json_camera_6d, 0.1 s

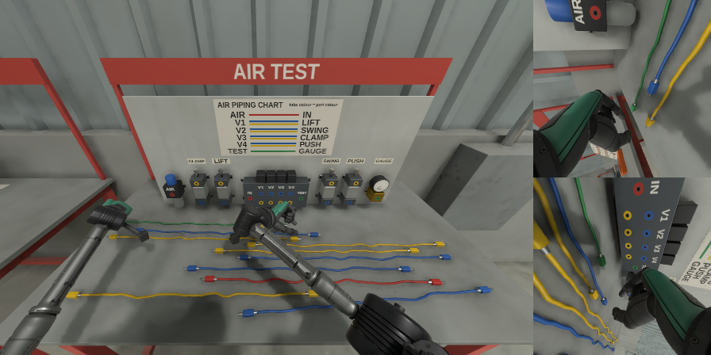R 94 169 607, 77 55 32, 3 -54 84, 12, tips 15 28 124, 15 66 125, 7 44 74, -10 40 66, -22 39 59. L -547 162 622, -76 54 36, -1 54 -84, 13, tips 15 -27 124, 15 -66 125, 6 -44 74, -10 -40 66, -21 -39 59. Base. Head 0 30. Camera 1395, 0 -84 -54
{"right": {"position": [0.094, 0.169, 0.607], "rotation": [-0.636, 0.636, 0.437, 0.033, -0.543, 0.839], "gripper": 0.012, "thumb": [0.015, 0.028, 0.124], "index": [0.015, 0.066, 0.125], "middle": [0.007, 0.044, 0.074], "ring": [-0.010, 0.040, 0.066], "little": [-0.022, 0.039, 0.059]}, "left": {"position": [-0.547, 0.162, 0.622], "rotation": [0.647, 0.643, 0.411, -0.008, 0.545, -0.839], "gripper": 0.013, "thumb": [0.015, -0.027, 0.124], "index": [0.015, -0.066, 0.125], "middle": [0.006, -0.044, 0.074], "ring": [-0.010, -0.040, 0.066], "little": [-0.021, -0.039, 0.059]}, "base": [0.000, 0.000, 0.000], "head": [-0.002, 0.520]}

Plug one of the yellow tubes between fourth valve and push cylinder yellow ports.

{"right": {"position": [0.090, 0.197, 0.627], "rotation": [-0.634, 0.641, 0.432, 0.023, -0.542, 0.840], "gripper": 0.008, "thumb": [0.015, 0.029, 0.124], "index": [0.015, 0.064, 0.125], "middle": [0.006, 0.044, 0.074], "ring": [-0.010, 0.040, 0.067], "little": [-0.021, 0.039, 0.059]}, "left": {"position": [-0.551, 0.191, 0.639], "rotation": [0.647, 0.643, 0.410, -0.008, 0.544, -0.839], "gripper": 0.013, "thumb": [0.015, -0.027, 0.124], "index": [0.014, -0.066, 0.125], "middle": [0.006, -0.044, 0.074], "ring": [-0.010, -0.040, 0.066], "little": [-0.021, -0.039, 0.060]}, "base": [0.000, 0.000, 0.000], "head": [0.001, 0.518]}
